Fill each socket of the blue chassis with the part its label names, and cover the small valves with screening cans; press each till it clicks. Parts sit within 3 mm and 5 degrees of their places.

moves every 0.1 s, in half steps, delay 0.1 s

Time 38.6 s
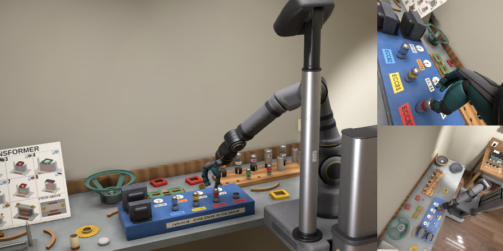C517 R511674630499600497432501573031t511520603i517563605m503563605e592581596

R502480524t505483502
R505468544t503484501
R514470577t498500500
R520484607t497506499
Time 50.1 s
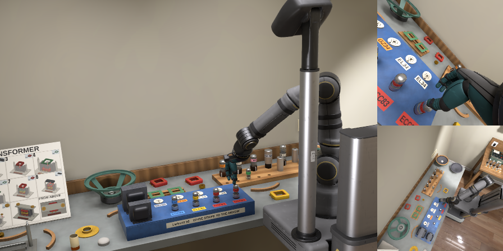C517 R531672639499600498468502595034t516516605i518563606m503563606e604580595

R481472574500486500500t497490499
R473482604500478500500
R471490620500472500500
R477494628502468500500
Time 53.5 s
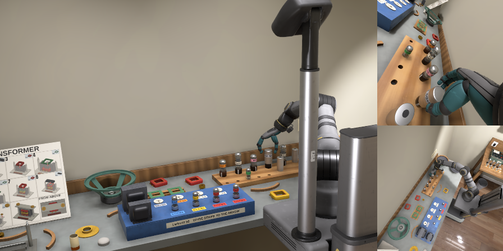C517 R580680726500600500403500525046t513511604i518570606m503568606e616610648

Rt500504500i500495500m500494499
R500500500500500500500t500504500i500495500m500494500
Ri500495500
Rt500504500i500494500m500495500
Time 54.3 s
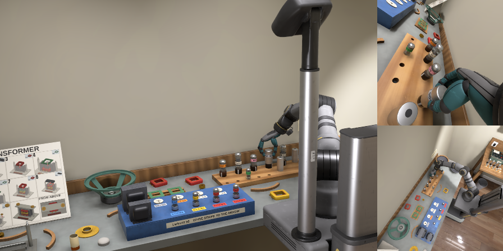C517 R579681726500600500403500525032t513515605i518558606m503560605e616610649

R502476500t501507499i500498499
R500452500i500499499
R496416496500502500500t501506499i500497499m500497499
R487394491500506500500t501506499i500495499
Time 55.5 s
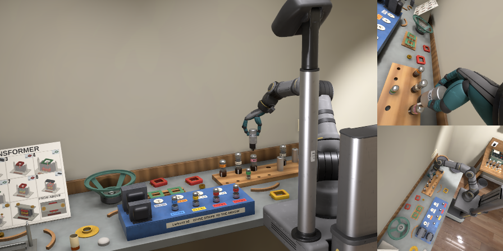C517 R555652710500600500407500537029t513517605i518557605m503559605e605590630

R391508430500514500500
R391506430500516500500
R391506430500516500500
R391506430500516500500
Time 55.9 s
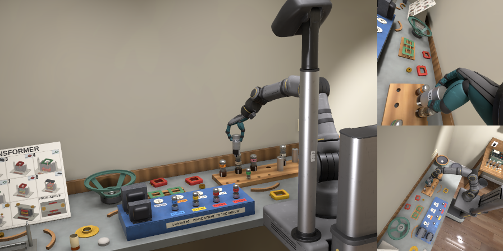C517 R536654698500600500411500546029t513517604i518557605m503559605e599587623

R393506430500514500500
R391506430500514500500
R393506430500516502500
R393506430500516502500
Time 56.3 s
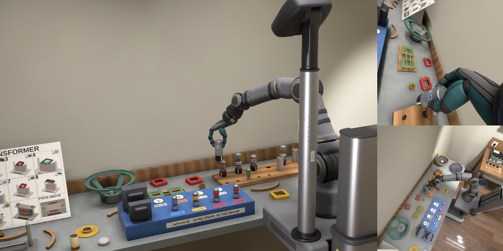C517 R516655685501600500416501554029t513517604i518557605m503559605e591587619

R394506427500516502500
R396506425500516500500
R398506419500516500500
R402506417500514500500
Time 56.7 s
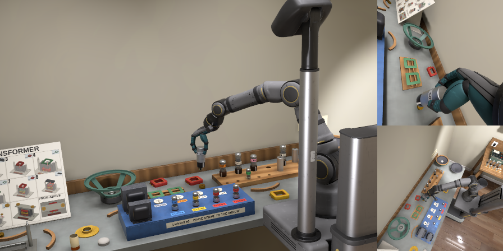C517 R500656673501600500420500561029t513517604i518557605m503559605e584588616

R405506413500514502500
R409506410500514502500
R411506406500514502500
R415506404500514500500
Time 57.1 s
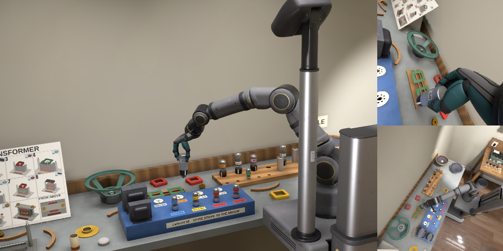C517 R480658656501600500427500568029t513517604i518557605m503559605e570593610

R417508402500512500500
R421510403500510500500
R432518417500508502500
R447528434500506502500
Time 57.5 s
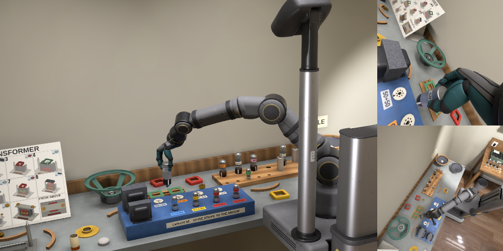C517 R465660639501600500432500573029t513517604i518557605m503559605e560601603

R469530460
R487528483
R498520498
R502512502
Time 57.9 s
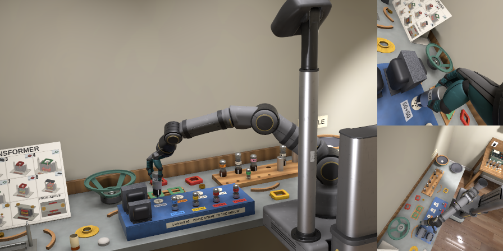C517 R459665631500600500433500575028t513517604i518557605m503559605e556605601

R502504502
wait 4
R502498502
hold
R504498502500502500500t499509498
hold
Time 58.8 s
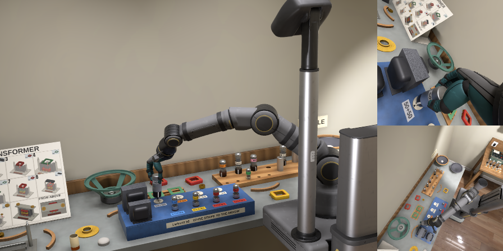C517 R460666632500600500433500575029t513517604i518557605m503559605e556605601

R502498502
hold
hold
R500502502502502494500
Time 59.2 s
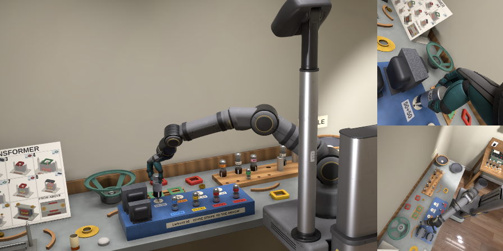C517 R460666632500600500434500575029t512517604i518557605m503559605e556605601

R498504502505506490500
R498506500
R500504500t501509499
R502506502
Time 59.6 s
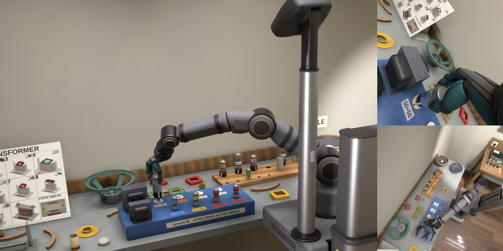C517 R459667632505600503436501577029t512517604i518557605m503559605e553609600

R502508502
R502516502
R502518502
R502514502
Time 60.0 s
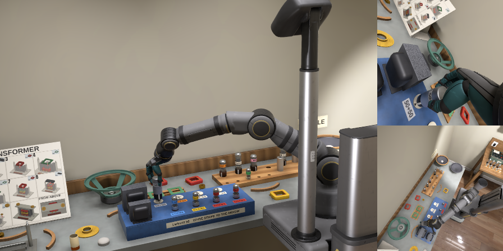C517 R459670632505600503436501577029t512517604i518557605m503559605e553609600

hold
hold
Rt502510498
hold
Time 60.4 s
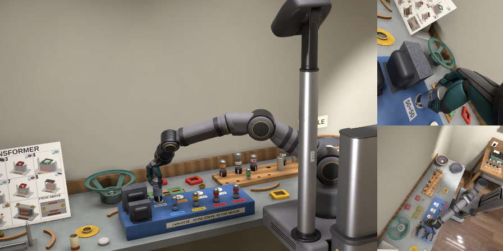C517 R459671632505600503436501577029t513517604i518557605m503559605e553609600

Rt501508499i500496499m500497499
R502500502t500502500i500499500m500499500
R502502502t499499500i500501500m500501500
Rt499499500i500501500m500502500
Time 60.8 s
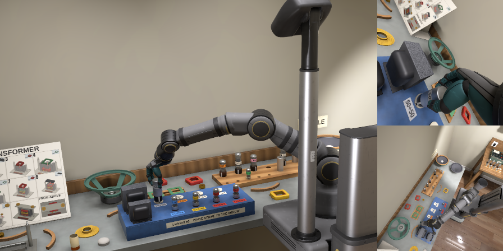C517 R459671632505600503436501577030t513516605i518558605m503559605e553609600

Rt499498500i500502500m500502500
R502500500t500497500i500502500m500503500
R502496500t500495500i500507500m500506500
R502476502498500502500t500496500i500507500m500506500
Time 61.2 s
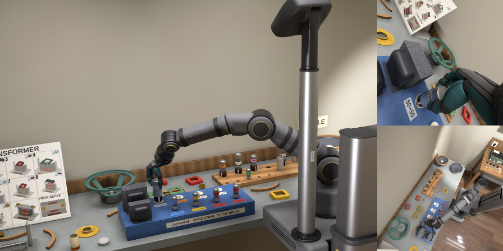C517 R459671632505600503436501577037t513513605i518561605m503563605e553609600

R502454504496500506500t500498500i500506500
R497446512495500508500
R491454519495500508500
R484474529
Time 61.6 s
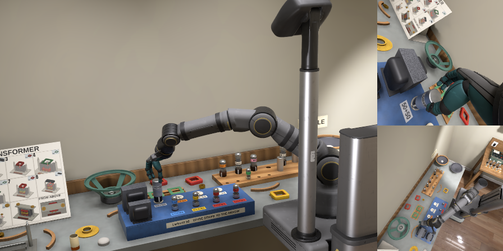C517 R458663633501600500436500577044t512511605i518567605m503567605e554607602

R482492533
R488508527
R493518513
R498526504
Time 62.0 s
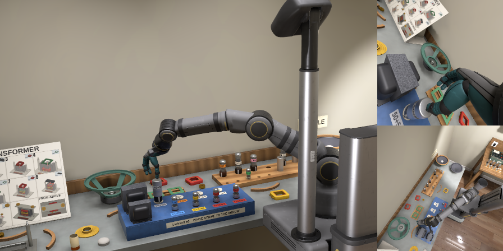C517 R456663637500600500436500577044t512511605i518567605m503567605e552611604

R500534502
R502540502
R502550502t500502500
hold
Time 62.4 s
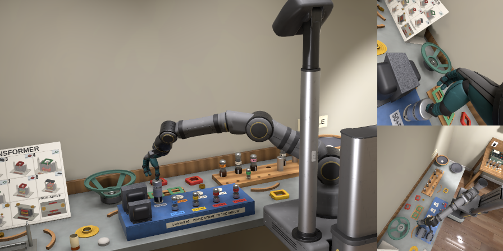C517 R456665637499600499436500577044t513511604i518567605m503567605e552612605

R500550500t500501501
R498548502
hold
hold
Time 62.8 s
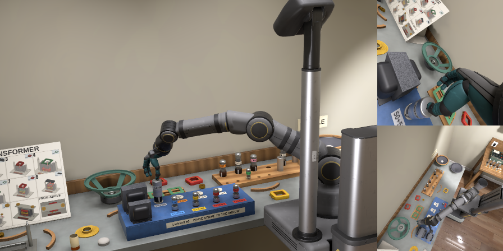C517 R456665637500600497436502577043t513512603i518567605m503567605e551612605

R498526502t499495502i500504500m501504500
R498504504t499494502
R505486510506502500500t499493502
R517470519t499493501m500502500
R543468541504504502500t498494500
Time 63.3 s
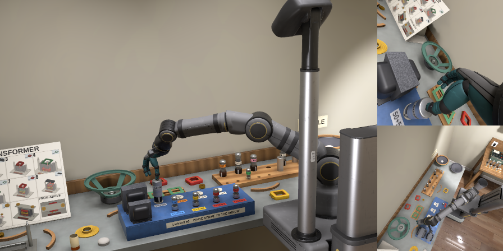C517 R456664638501600498436502577051t513508605i518571605m504571605e552611605

R569478565504508502500t500500499
R584496584502510502500
R591504590502512500500t500502499
R593508592500512500500
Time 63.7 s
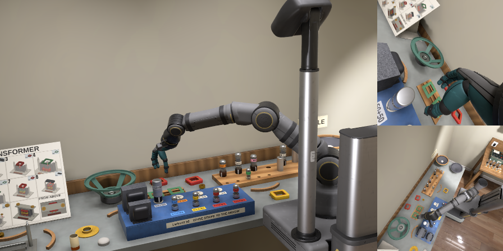C517 R468661649500600500440500580053t513506605i518571605m504572605e561601607

R593510592500512500500
R593510592500514500500
R593510592500514500500
R593510590500514500500
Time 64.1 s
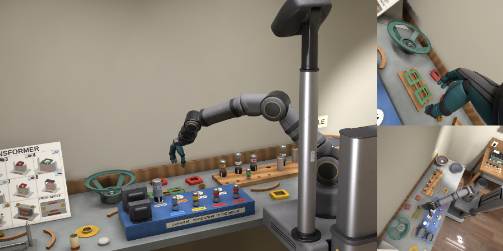C517 R484663666500600500446500584052t513507604i518571605m504572605e569595611

R593510592500514500500
R593510592500514500500
R593508592500514498500
R595510589500514498500
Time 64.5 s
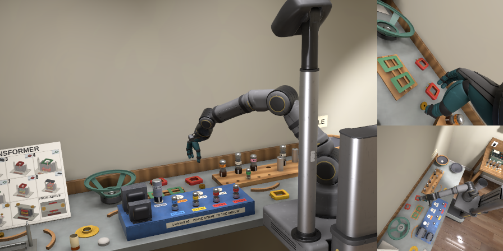C517 R500665682500600500454500589052t513507604i518571605m504572605e575592615

R593508590500512500500
R593512590500512500500
R591514588500510500500
R580522576500510500500
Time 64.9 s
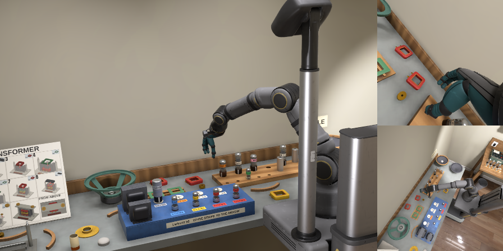C517 R516667698500600500461500592052t513507604i518571605m504572605e579593621

R563528562
R537532537
R517530517
R504522504
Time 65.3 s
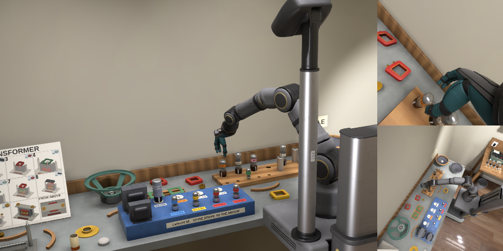C517 R526671707500600500464500593052t513507604i518571605m504572605e581594626

R502514500
hold
hold
hold
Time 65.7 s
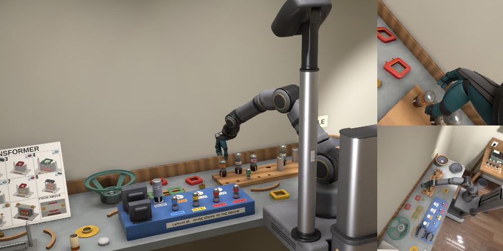C517 R526674708500600500464500593052t513507604i518571605m504572605e580595626

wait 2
R498522502t500505500i500495500m500495500
R498544504
R498558504t500505500i500495500m500495500
R500552502t500504500i500495500m500495500
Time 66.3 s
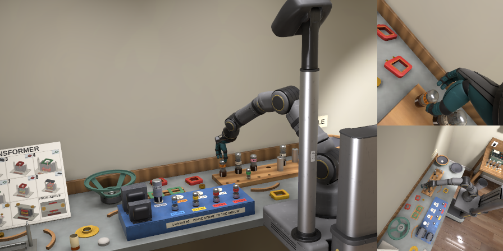C517 R526680708500600500464500593043t513511604i518566605m504567605e578597627

R500534500t500504500i500495500m500495500
Rt500504500i500495500m500495500
Rt500504500i500495500m500495500
Rt500504500i500495500m500495500
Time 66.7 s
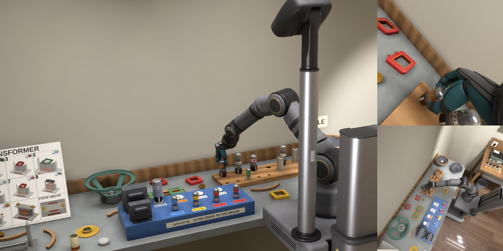C517 R526684708500600500464500593033t513515604i518560605m504561605e577599628

Rt500504500i500495500m500495500
Rt500504500i500495500m500495500
Rt500504500i500495500m500494500
R502496500t500499500i500494500m500499500
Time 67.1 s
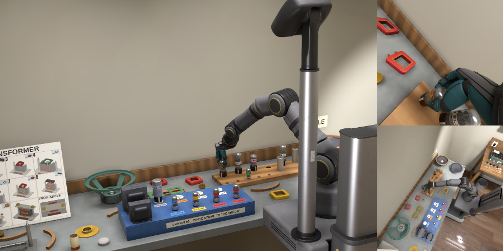C517 R526684708500600500464500593025t513518605i518556606m504556606e577599628

R502476500t500504499i500498499m500499499
R500452498t501509498i499497498m500498498
R489432481500494500500i499498499m500498499
R473428458500486500500t500507499
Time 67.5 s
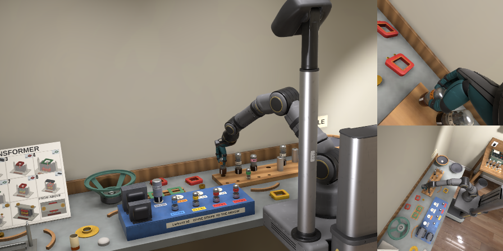C517 R526679708500600500464500593023t513519604i518554605m504556605e578597627

R453440429500476500500
R439458408500470500500i500496499m500497499
R430474395500464500500
R426482391500460500500
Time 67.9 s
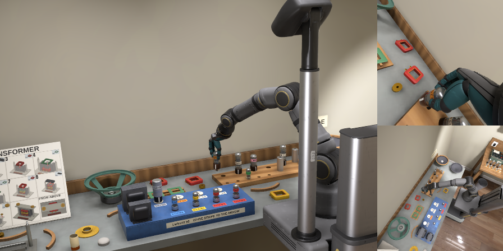C517 R515669692500600500448500585023t513519604i518554605m504556605e581591620

R426484389498456500500
R426484389498456500500
R428486389498456500500
R426486389500456500500
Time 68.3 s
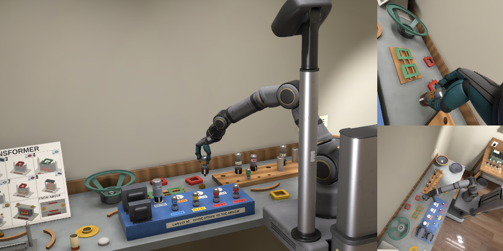C517 R502667672500600500427500569023t513519604i518554605m504556605e582589615

R426486391500456500500
R426486391500456500500
R426488391498460500500
R428490393498464502500
